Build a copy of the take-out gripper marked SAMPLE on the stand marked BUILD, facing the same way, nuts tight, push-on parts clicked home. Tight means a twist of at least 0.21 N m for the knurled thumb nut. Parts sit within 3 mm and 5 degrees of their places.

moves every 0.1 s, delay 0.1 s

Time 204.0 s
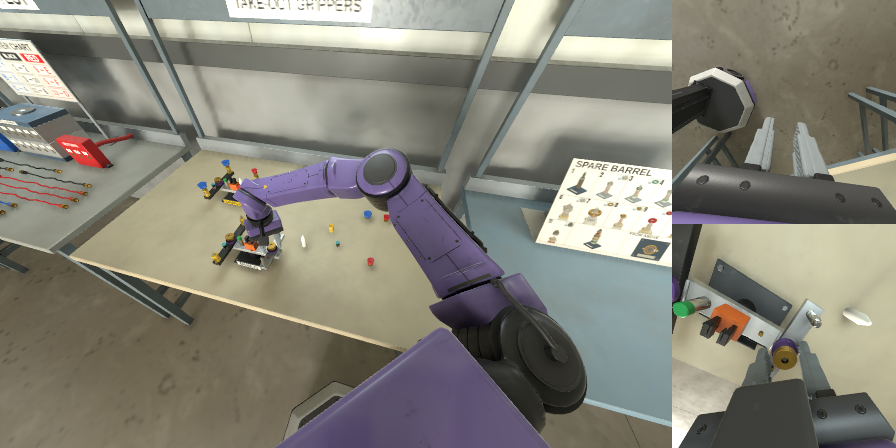C548 R450646354499600500587501549037e525560330 L372612240500600500428500570026e387582161 E470548

hold
hold
hold
R500500500500504500500
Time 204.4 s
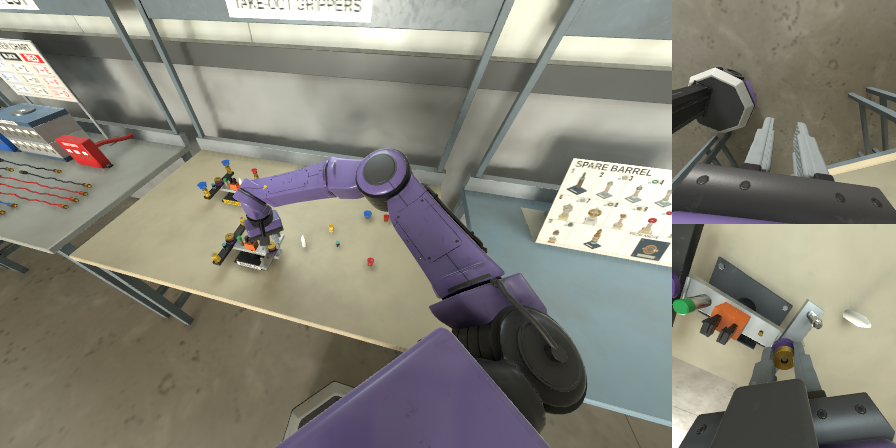C548 R450646354499600500587501549025e524560330 L372612240500600500428500570026e387582161 E470548

R500500500500521500500
R500500500500542500500e497495498
R500500500500557500500
R500500500500563500500
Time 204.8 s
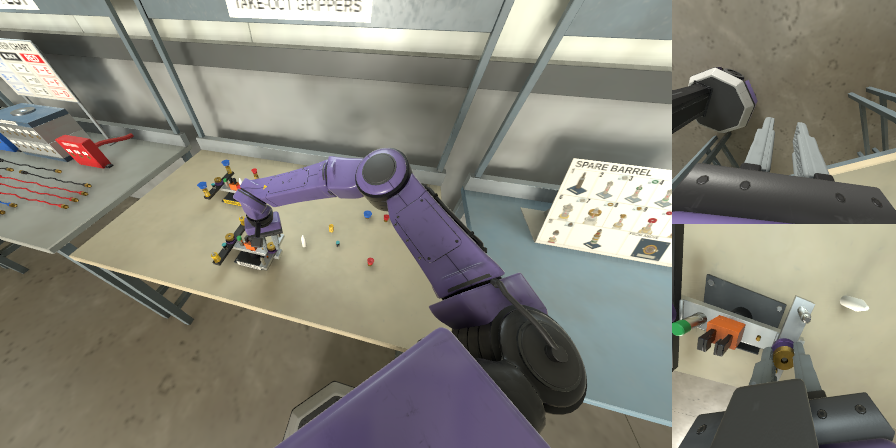C548 R450646354499600500599500512025e524559330 L372612240500600500428500570026e387582161 E470548

R500500500500564500500
R500500500500564500500
R500500500500564500500
R500500500500564500500
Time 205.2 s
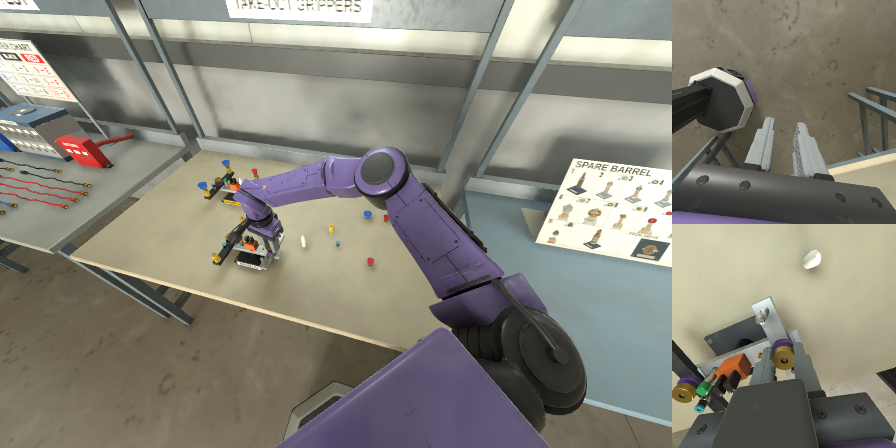C548 R450646354500600500579500439025e523559329 L372612240500600500428500570026e387582161 E470548

R500500500500564500500
R500500500500564500500
R500500500500564500500
R500500500500564500500
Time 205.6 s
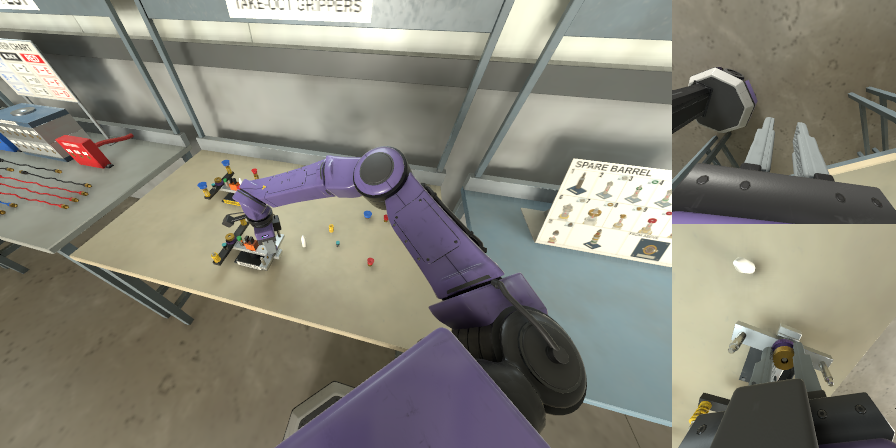C548 R450646354500600500514500401025e523558329 L372612240500600500428500570026e387582161 E470548

R500500500500564500500e497497498
R500500500500564500500
R500500500500564500500
R500500500500564500500
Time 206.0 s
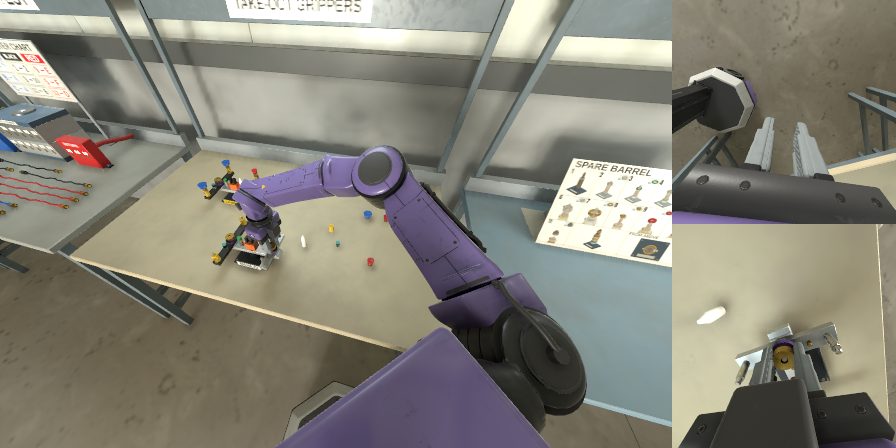C548 R450646354500600500441500419025e522558329 L372612240500600500428500570026e387582162 E470548

R500500500500564500500
R500500500500564500500
R500500500500564500500e497495497
R500500500500564500500
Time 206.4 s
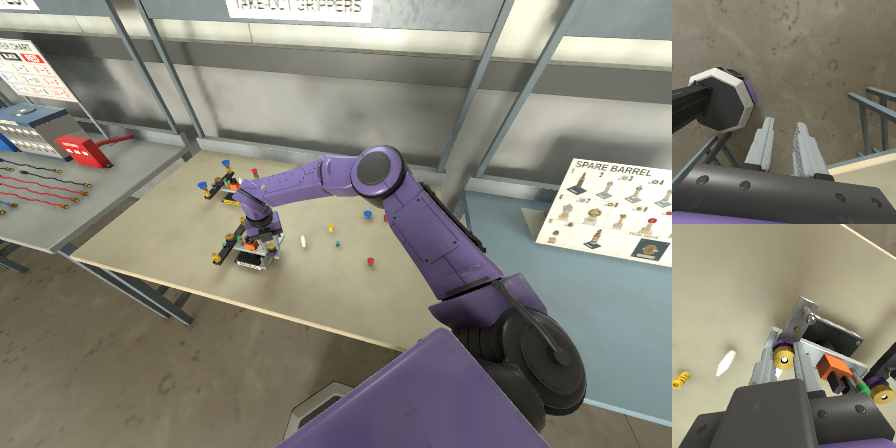C548 R450646354501600500401500484025e522557328 L372612240500600500428500570026e387582162 E470548

R500500500500564500500
R500500500500561500500
R500500500500543500500
hold
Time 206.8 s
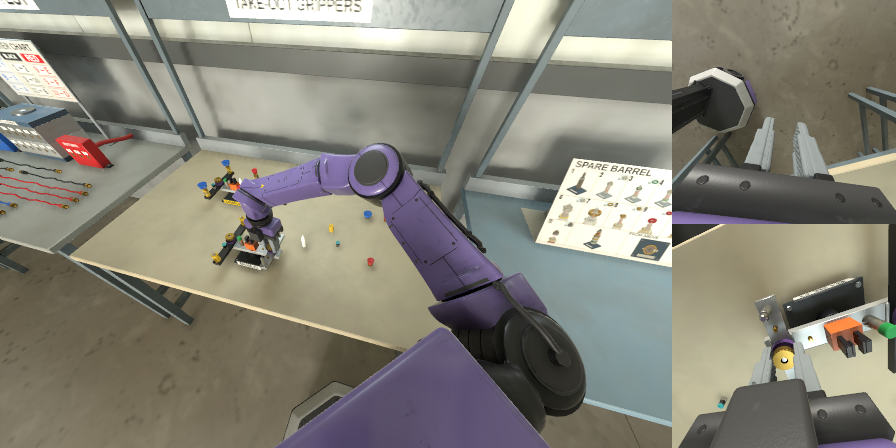C548 R450646354500600499414501551025e521556328 L372612240500600500428500570026e387582161 E470548

hold
R500500500500503500500
hold
hold
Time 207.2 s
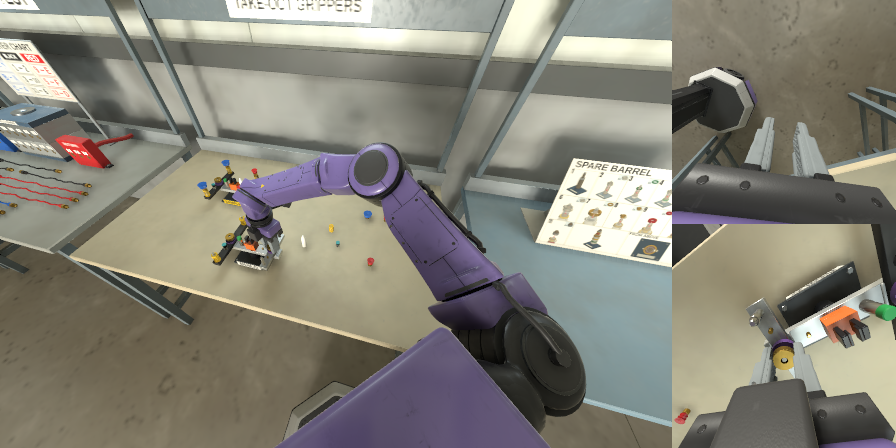C548 R450646354500600500417501556025e521556328 L372612240500600500428500570026e387582161 E470548

R500500500500515500500
R500500500500527500500
R500500500500526500500
hold
